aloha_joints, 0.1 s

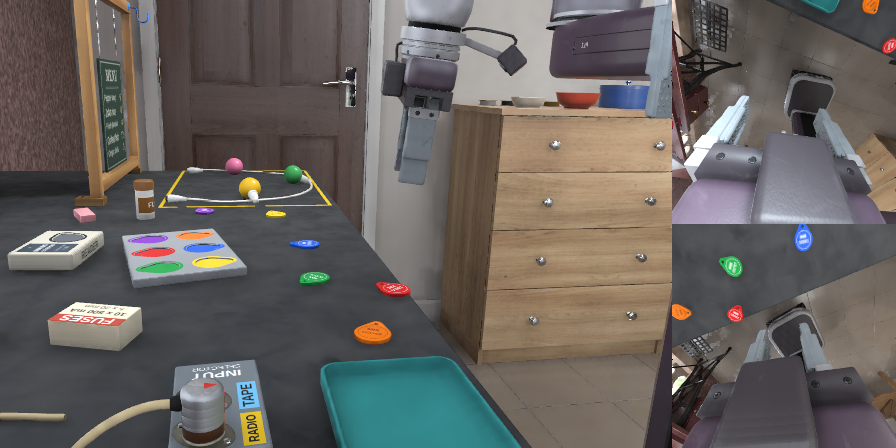R joints -27 34 35 87 -19 26 63, 427 -36 118, 7 -13 -99, -32 -94 10, 44. L joints 18 18 22 117 0 23 -18, 361 288 203, 0 0 -100, 0 -100 0, 94. Torso joints 790. Camera 704 541 207, -30 -92 -24, -95 31 2
[0.319, 0.315, 0.388, 2.037, -0.001, 0.401, -0.318, 1.00, -0.476, 0.590, 0.604, 1.513, -0.330, 0.452, 1.095, 0.47, 0.790]

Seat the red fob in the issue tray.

[0.319, 0.316, 0.388, 2.037, 0.001, 0.401, -0.320, 1.00, -0.594, 0.719, 0.635, 1.303, -0.521, 0.558, 1.646, 0.47, 0.790]
